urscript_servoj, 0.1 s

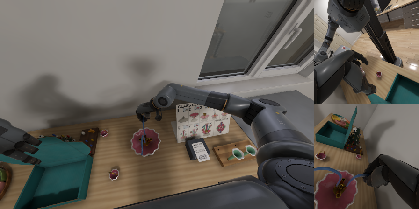R joints 50 53 -59 103 -103 48 171, 482 -2 281, -2 3 -100, 47 88 2, 0, tips 16 45 122, 24 53 124, 6 52 123, -14 43 56. L joints 42 124 -50 122 150 -84 -110, 320 386 416, -1 0 -100, 46 89 0, 47, tips 17 -3 124, 27 -89 125, 6 -44 75, -13 -40 66. Torso joints 824. Base. Head -10 48. Camera 128 -13 797, 66 -12 -74, -18 -98 0
servoj([0.8781, 0.9332, -1.0376, 1.7912, -1.7901, 0.8427, 2.9848]) # right
rq_move(255) # right
set_thumb([0.016, 0.045, 0.122]) # right
set_index([0.024, 0.053, 0.124]) # right
set_middle([0.006, 0.052, 0.123]) # right
set_ring([-0.014, 0.043, 0.056]) # right
servoj([0.7318, 2.1656, -0.8706, 2.1208, 2.6261, -1.4725, -1.9217]) # left
rq_move(130) # left
set_thumb([0.017, -0.003, 0.124]) # left
set_index([0.027, -0.089, 0.125]) # left
set_middle([0.006, -0.044, 0.075]) # left
set_ring([-0.013, -0.040, 0.066]) # left
set_torso([0.824])
set_base([0.000, 0.000, 0.0000])
set_head([-0.1760, 0.8383])

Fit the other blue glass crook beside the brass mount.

servoj([0.8776, 0.9211, -1.0389, 1.7626, -1.7799, 0.8388, 2.9592]) # right
set_thumb([0.019, 0.058, 0.117]) # right
set_index([0.023, 0.044, 0.121]) # right
set_middle([0.006, 0.047, 0.121]) # right
set_ring([-0.013, 0.043, 0.056]) # right
rq_move(131) # left
set_index([0.027, -0.090, 0.125]) # left
set_base([0.000, 0.000, 0.0001])
